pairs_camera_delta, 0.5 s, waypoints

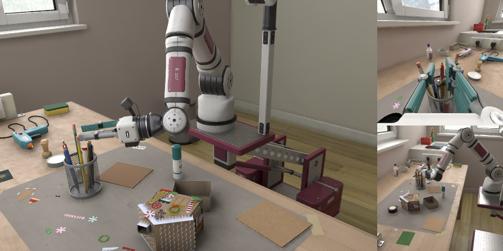R -276 24 940, -99 13 8, 3 -33 94, 22. Camera 546, -4 -93 -37

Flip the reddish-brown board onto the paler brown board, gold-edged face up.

position x=+28 y=-19 z=+23 rotation rx=-1.4 ry=+16.2 rz=-22.2
